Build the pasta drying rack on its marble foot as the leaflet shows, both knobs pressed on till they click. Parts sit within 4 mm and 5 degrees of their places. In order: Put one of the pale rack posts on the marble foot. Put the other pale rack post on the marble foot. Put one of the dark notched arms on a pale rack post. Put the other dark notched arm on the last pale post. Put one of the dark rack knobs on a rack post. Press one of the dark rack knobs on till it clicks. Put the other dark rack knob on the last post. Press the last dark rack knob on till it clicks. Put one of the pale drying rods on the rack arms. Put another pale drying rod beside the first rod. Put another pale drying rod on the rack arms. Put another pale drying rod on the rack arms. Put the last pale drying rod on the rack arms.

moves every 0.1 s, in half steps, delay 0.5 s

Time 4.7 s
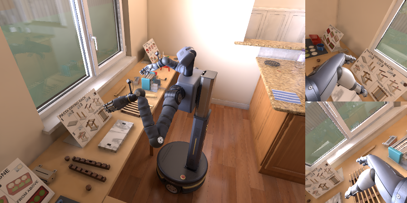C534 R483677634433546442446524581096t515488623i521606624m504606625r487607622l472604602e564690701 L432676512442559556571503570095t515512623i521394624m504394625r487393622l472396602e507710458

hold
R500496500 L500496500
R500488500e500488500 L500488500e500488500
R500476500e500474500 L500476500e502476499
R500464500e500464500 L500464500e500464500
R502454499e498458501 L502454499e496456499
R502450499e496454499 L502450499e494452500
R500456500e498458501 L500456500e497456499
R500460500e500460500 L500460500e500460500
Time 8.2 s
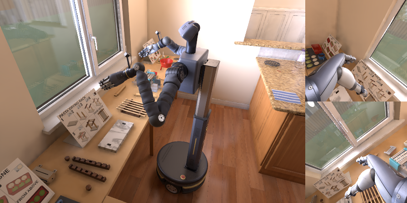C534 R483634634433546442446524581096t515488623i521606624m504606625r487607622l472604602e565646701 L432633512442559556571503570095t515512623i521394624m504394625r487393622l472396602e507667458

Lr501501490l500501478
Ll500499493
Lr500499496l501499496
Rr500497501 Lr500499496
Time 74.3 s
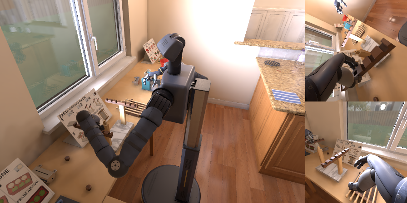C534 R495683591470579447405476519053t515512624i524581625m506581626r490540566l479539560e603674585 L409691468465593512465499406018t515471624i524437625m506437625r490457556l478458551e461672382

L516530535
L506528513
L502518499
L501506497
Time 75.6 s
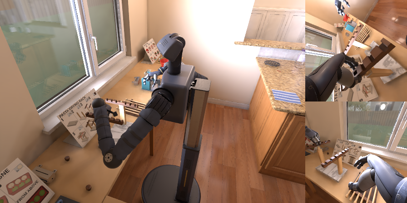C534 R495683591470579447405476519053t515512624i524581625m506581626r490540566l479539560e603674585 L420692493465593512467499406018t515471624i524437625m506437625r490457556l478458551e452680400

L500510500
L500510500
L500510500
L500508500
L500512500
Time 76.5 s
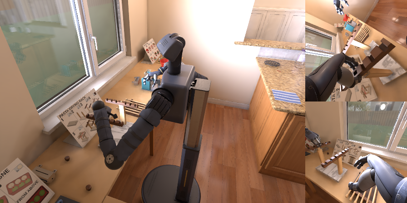C534 R495683591470579447405476519053t515512624i524581625m506581626r490540566l479539560e603674585 L420696494465593513467500406018t515471624i524437625m506437625r490457556l478458551e454681399

L500512500
L500506500
hold
hold
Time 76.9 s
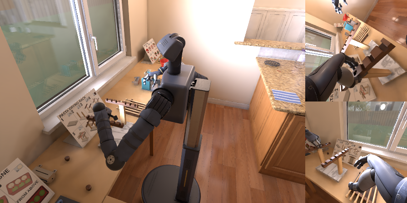C534 R495683591470579447405476519053t515512624i524581625m506581626r490540566l479539560e603674585 L420699493465593512467500406018t515471624i524438625m506437625r490457556l478458551e455682398

hold
hold
Lt501491498i499505499m500504499
Lt500501500i500501500m500501500
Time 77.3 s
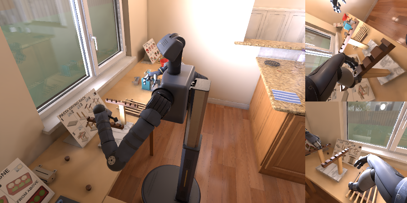C534 R495683591470579447405476519053t515512624i524581625m506581626r490540566l479539560e603674585 L420702494465593513467500406018t515471624i524438625m506437625r490457556l478458551e456683398

Lt500502500i500499500m500499500
Lt500502500i500497500m500497500
Lt500503500i500496500m500496500
Lt500506500i500492500m500492500r500501502l500501501
Lt500505500i500493500r500504503l501503503
L502496499r500501505l501502506
L508476498r500501504l501502505
L511450494501498502500r500499505l500500502
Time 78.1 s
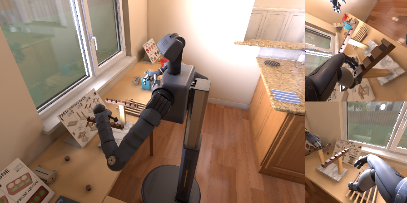C534 R495683591470579447405476519053t515512624i524581625m506581626r490540566l479539560e603674585 L420702494465593512467500406023t515474624i524436626m506435626r490457556l478458551e456683398

L506424492501496502500i499500500l500500502e478480505
L494410489500492500500r500500502
L472414484500486500500r500500502
L449434479499480503500l500500502
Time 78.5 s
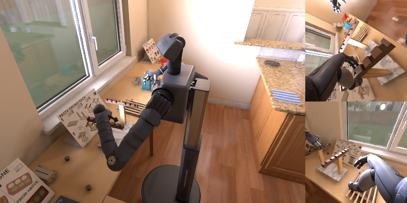C534 R495683591470579447405476519053t515512624i524581625m506581626r490540566l479539560e603674585 L420702493465593512467500406036t515479624i524428626m506428626r490460559l478460554e456683398

L431486474499472503500r500500502
L420536474499468504500r500501501l501500501
L419566472499468504500
L424576472499470504500
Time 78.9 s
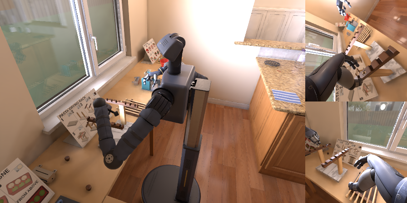C534 R495683591470579447405476519053t515512624i524581625m506581626r490540566l479539560e603674585 L421687492464593512470500405037t515480624i524427626m506428626r490459564l478461558e452679399

L428582473499472504500
L431584476499472504500
L432586478499472504500
L434586478499474504500
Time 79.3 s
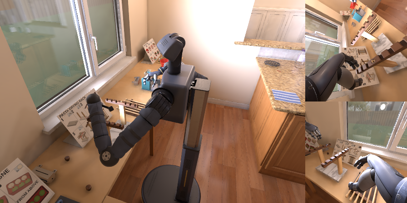C534 R495684591470579447405476519053t515512624i524581625m506581626r490540566l479539560e603674585 L410681487461592505486500401037t515480624i523427626m506427626r490459566l478461559e449675398

L433588476500474506500
L434588478500474506500
L434588478499474504500
L434586478499474504500
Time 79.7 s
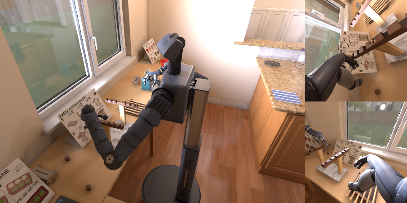C534 R495683591470579447405476519053t515512624i524581625m506581626r490540566l479539560e603674585 L391699480459591495510499401037t515480624i523427626m506427626r490460566l479461559e454680398

L436586479499476504500
L441584479499478504500
L450576483499482504500
L461564485499488504500
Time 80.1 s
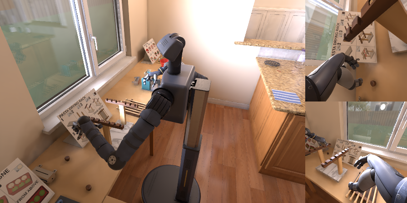C534 R495683591470579447405476519053t515512624i524581625m506581626r490540566l479539560e603674585 L377718475458590486529499404037t515480624i523427626m506427626r490460566l479461559e456685402

L473548490499494503500
L485534492
L495518497
hold
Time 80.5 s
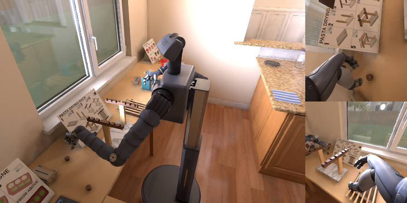C534 R495683591470579447405476519053t515512624i524581625m506581626r490540566l479539560e603674585 L363736470460589479546500411037t515480624i523427626m506427626r490460566l479461559e455690411

L500500500
hold
hold
hold
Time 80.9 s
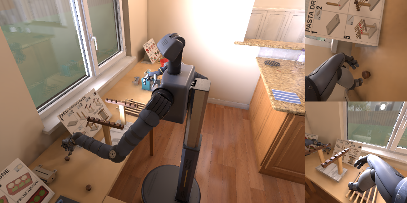C534 R495683591470579447405476519053t515512624i524581625m506581626r490540566l479539560e603674585 L357746467460588476551500414037t515480624i523427626m506427626r490460566l479461559e454691417

L495516497t500504500i500496500m500496500
L487532494
L485540492
L487536492
L491530492
L492520494
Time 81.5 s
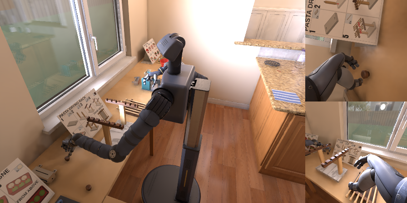C534 R495683591470579447405476519053t515512624i524581625m506581626r490540566l479539560e603674585 L357747467460588476551500414037t515480624i523427626m506427626r490460566l479461559e454691417

L495510497
L499504498
L502500499500498500500
hold
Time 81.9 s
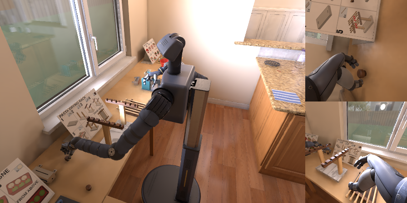C534 R495683591470579447405476519053t515512624i524581625m506581626r490540566l479539560e603674585 L354755466460588476551500414044t514483624i523424626m506424626r490460566l479461559e452691421

L500500500
hold
Lt501494500i500505500m500505500
hold
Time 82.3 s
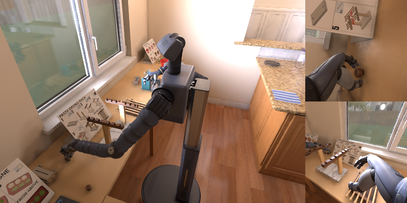C534 R495683591470579447405476519053t515512624i524581625m506581626r490540566l479539560e603674585 L353757465460588476551500414044t514483624i523424626m506424626r490460566l479461559e451690423

Lt500494500i500506500m500506500
Lt500496500i500506500m500506500
Lt500496500i500506500m500506500
Lt500496500i500506500m500506500
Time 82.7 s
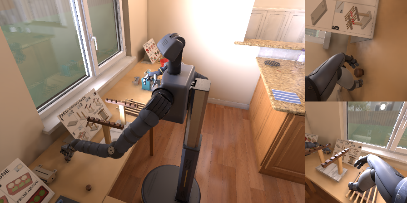C534 R495683591470579447405476519053t515512624i524581625m506581626r490540566l479539560e603674585 L353757465460588476552500415044t514483624i523424626m506424626r490460566l479461559e451691423

Lt500501500i500501500m500506500
Lt500494499i500503499m500503499
Lt501486497i499506498m500504497r500500497l500500498
Lt501482496i499507498m500505497
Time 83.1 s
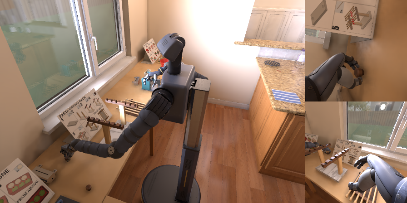C534 R495683591470579447405476519053t515512624i524581625m506581626r490540566l479539560e603674585 L353757465460588476552500415029t515476624i523432626m506432626r490460566l479461559e451691423

L500498500t501484496r500500497l501500497
L500484500t501484496i499509498m500508497r500500497
L500470500r500500497l501500498
L500458500t502484496r500500497l500500498
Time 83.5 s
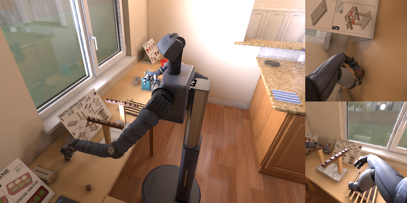C534 R495683591470579447405476519053t515512624i524581625m506581626r490540566l479539560e603674585 L353757465460588476552500415026t515477625i524434626m506435626r490460566l479461559e451691423

L500456500t502483495r500500497l500500498
L500464500l500500498
L500474500i499510497r500499498l500499498
Lt501483495m499509497l500499498
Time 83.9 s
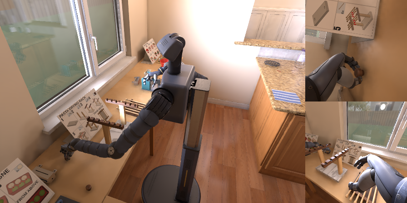C534 R495684591470579447405476519053t515512624i524581625m506581626r490540566l479539560e603674585 L353755465460588475552500415025t515475624i524434626m506435625r490460562l479461556e451691422

hold
L500500500r499499499l500499499
hold
L503494501500502500500
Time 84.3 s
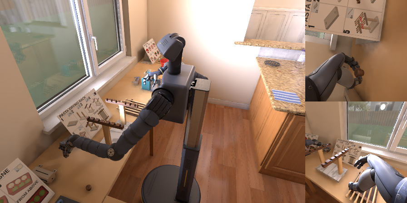C534 R495683591470579447405476519053t515512624i524581625m506581626r490540566l479539560e603674585 L353748465460588476552500415024t515474624i524434626m506435625r491460559l479460554e452690418

L511476509500506500500r500499499
L520456517502510499500
L531432524502514499500
L539414529501516497500
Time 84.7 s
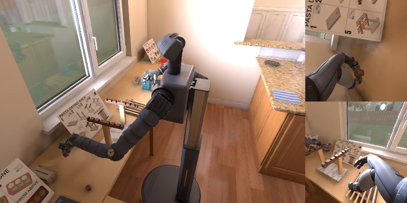C534 R495683591470579447405476519053t515512624i524581625m506581626r490540566l479539560e603674585 L353746465460588476552500415024t515475624i524435625m506435625r490459557l479459552e451689418

L544408532501518497500
L547408533501520497500
L549408534501520497500
L549408534501520497500e490482489
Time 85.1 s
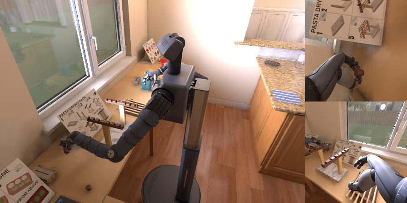C534 R495683591470579447405476519053t515512624i524581625m506581626r490540566l479539560e603674585 L356740467459589478547501412024t515475624i524435625m506435625r490458556l478459551e452689415

L551410534501520496500
L553410533501520496500
L557414532501518497500
L563416532501518497500
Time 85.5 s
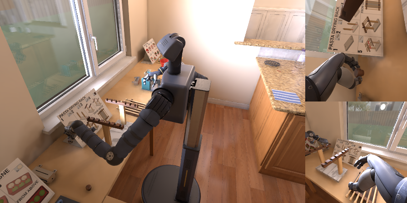C534 R495683591470579447405476519053t515512624i524581625m506581626r490540566l479539560e603674585 L365720475457589485535501406024t515475624i524435625m506435625r490458556l478459551e452685408

L569424532501518497500
L575430530501516497500
L587446526501514497500
L596464523501510497500
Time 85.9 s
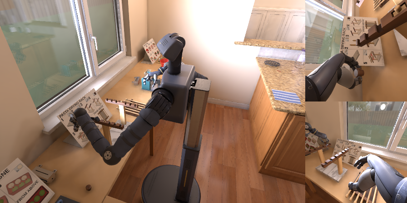C534 R495683591470579447405476519053t515512624i524581625m506581626r490540566l479539560e603674585 L377701482457590491521500402024t515475624i524435625m506435625r490458556l478459551e450681406

L602488517501508497500
L599504514501506497500
L585518510499504498500
L566526508499504498500
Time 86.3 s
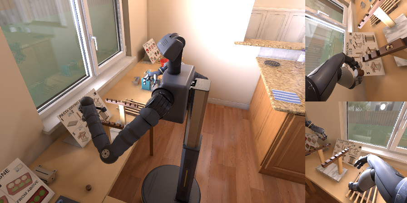C534 R495683591470579447405476519053t515512624i524581625m506581626r490540566l479539560e603674585 L392686489457590497509501400024t515475624i524435625m506435625r490458556l478459551e447678405

L537532505
L513528502
L502518499
hold
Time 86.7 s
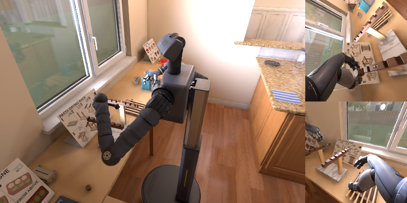C534 R495683591470579447405476519053t515512624i524581625m506581626r490540566l479539560e603674585 L413683492458591500503502400024t515475624i524435625m506435625r490458556l478459551e449679403

hold
hold
hold
hold
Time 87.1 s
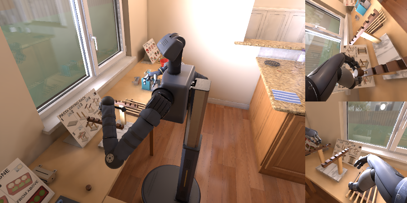C534 R495683591470579447405476519053t515512624i524581625m506581626r490540566l479539560e603674585 L420689493458591501502502400024t515475624i524435625m506435625r490458556l478459551e453682401

hold
L498504501
L499510503
L499512503
L500510500t502482496i498510497m501508497r500499499
L500508500
L500508500
L500508500
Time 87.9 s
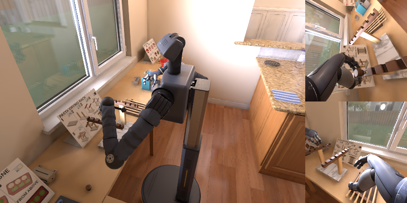C534 R495683591470579447405476519053t515512624i524581625m506581626r490540566l479539560e603674585 L420690493458591501502502400024t515475624i524435625m506435625r490458556l478459551e454682401

L500506500
hold
hold
hold
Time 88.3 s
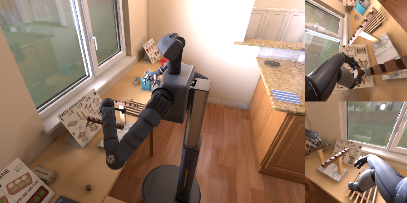C534 R495683591470579447405476519053t515512624i524581625m506581626r490540566l479539560e603674585 L420692494458591501502502400024t515475624i524435625m507435625r490457556l478459551e455683400

hold
hold
Lt501491498i499505499m500504499
Lt501500500i500501500m500501500
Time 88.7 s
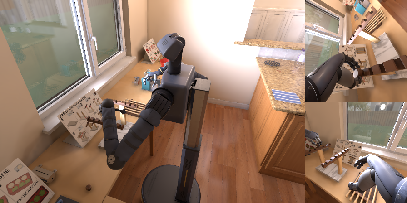C534 R495683591470579447405476519053t515512624i524581625m506581626r490540566l479539560e603674585 L420694494458591501502502400024t515475625i524435625m507435625r490457556l478459551e455683400

Lt500501500i500499500m500499500
Lt500502500i500497500m500497500
Lt500503500i500496500m500496500
Lt500507500i500491500m500491500r500501502l500501502
Li500491500m500491500r500503503l500501504
Lt500504500r500502506l500501503
Lt500501500i499498500r500501504l501501505
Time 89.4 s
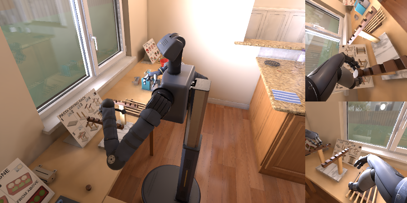C534 R495683591470579447405476519053t515512624i524581625m506581626r490540566l479539560e603674585 L420694494458591501502502400027t516477625i524434626m507434626r490457556l478459551e455683400

hold
Lm499500500r500500502l501501504
Lr500500502l500500502
L500494500498500494500r500500502
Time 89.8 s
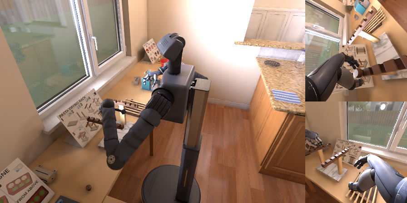C534 R495683591470579447405476519053t515512624i524581625m506581626r490540566l479539560e603674585 L420694494458591501502502400039t515482625i524427626m507427626r490458557l478459552e455683400

L498486501498500488500r500500502
L496476499499498479500r500500502e477494520
L495468497501498470500
L495470491500500466500
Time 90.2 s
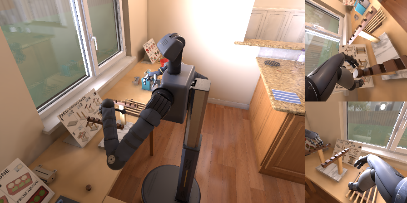C534 R495683591470579447405476519053t515512624i524581625m506581626r490540566l479539560e603674585 L420694494458591501502502400045t515484625i523423626m507423626r490460562l479461558e455683400

L494484477499500465500
L496496468500500468500
L496498468499500473500
L499504477500500481500
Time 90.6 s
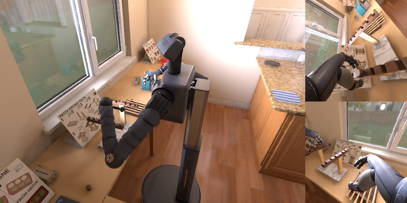C534 R495684591470579447405476519053t515512624i524581625m506581626r490540566l479539560e603674585 L420691493466594500502501400045t515484625i523423626m506423626r490460565l479461559e453682403

L498512488499500490500
L499518496498500494500
L499520498499500498500
L502520499
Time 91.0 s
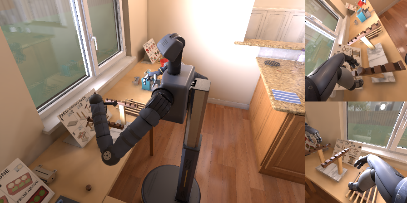C534 R495684591470579447405476519053t515512624i524581625m506581626r490540566l479539560e603674585 L420687489490600500503500400045t515484625i523423626m506423626r490460566l479461559e449679403

L501526497m500499500
L499530498
L497532497i501498500
L497534497m501498501
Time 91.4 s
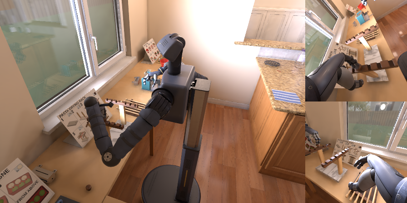C534 R495683591470579447405476519053t515512624i524581625m506581626r490540566l479539560e603674585 L420689486500600499502499400045t515484625i523423626m506423626r490460566l479461559e450679402

hold
L499528496i501497501m501497502
L499520496
L499508496i500496502m500496503
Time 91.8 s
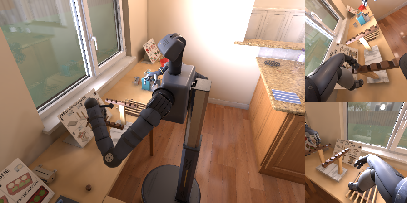C534 R496683591470579447405476519053t515512624i524581625m506581626r490540566l479539560e603674585 L420690487499600502502502400044t515484625i523425625m506424624r490460566l479461559e451680401

L499498496
L499488498
L500480500i501500500
L500480500i500502499m500501499
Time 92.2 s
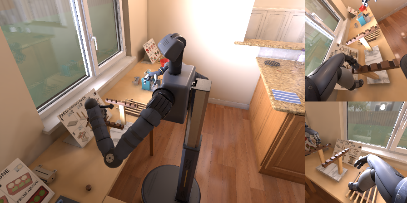C534 R496683591470579447405476519053t515512624i524581625m506581626r490540566l479539560e603674585 L420690487499600503503503400043t515484625i524425624m506425624r490460566l479461559e452680401

L502490499m500502499
hold
L500500500
hold
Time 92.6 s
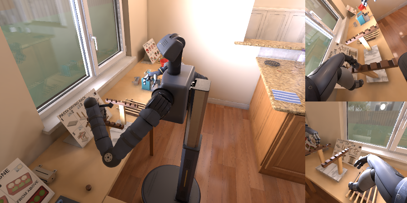C534 R495684591470579447405476519053t515512624i524581625m506581626r490540566l479539560e603674585 L420689486500600500502500400047t515484625i524421626m507421627r490460566l479461559e450679401

hold
hold
L499480485499498503500
L498464467498494507500
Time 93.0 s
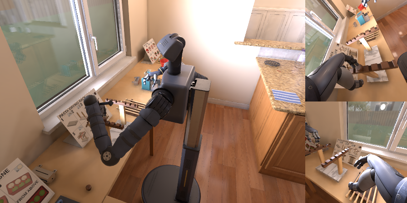C534 R495683591470579447405476519053t515512624i524581625m506581626r490540566l479539560e603674585 L420686486500600499502499400045t515484625i524423625m506423626r490460566l479461559e449678402

L494468437497486511500
L491482408495480516500
L490498394494478521500e566472407
L490514394494480521500e583472406
L490532404495482518500e590458407
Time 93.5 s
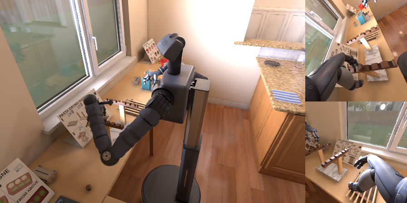C534 R495683591470579447405476519053t515512624i524581625m506581626r490540566l479539560e603674585 L420683484499600499504499400045t515484625i524423625m506423626r490460566l479461559e449677402

L492546416495482516500e589466425
L492560425494484515500e590500454
L493572429496486514500e592530478
R500500500 L492582431496486514500
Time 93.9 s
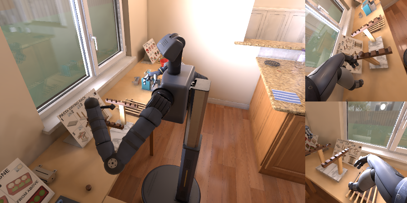C534 R495683591470579447405476519053t515512624i524581625m506581626r490540566l479539560e603674585 L418680468488599495516497401045t515484625i524423625m506423626r490460566l479461559e457671386

L495590432496486512500
L494594437496486512500
L495596441496486512500
L496596444495488510500
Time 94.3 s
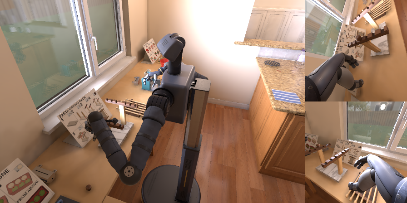C534 R495683591470579447405476519053t515512624i524581625m506581626r490540566l479539560e603674585 L415691447475596489530497405045t515484625i524423625m506423626r490460566l479461559e476667370

L495596445495488510500
L493596447496488512500
L492596450497490509500
L492586456498492507500
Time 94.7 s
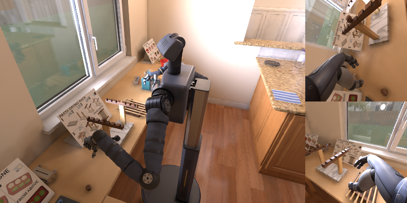C534 R495683591470579447405476519053t515512624i524581625m506581626r490540566l479539560e603674585 L413710433468593484540499408045t515484625i524423625m506423626r490460566l479461559e496676370

L488574464498494507500e513522519
L488558477497496505500
L489542487499498503500
L494522494
